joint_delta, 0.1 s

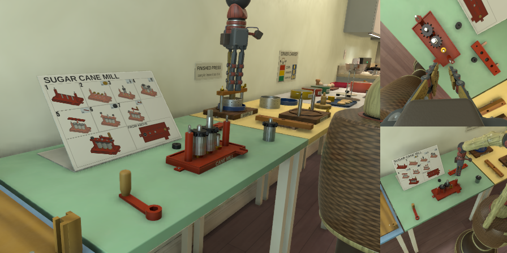R joints -16 -1 31 103 1 46 -44, 491 137 247, 0 1 -100, 86 -51 -1, 29. Torso joints 349. Base. Camera -101 991 355, 65 -72 -25, -73 -68 3

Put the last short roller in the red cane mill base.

R559487511522493482446500
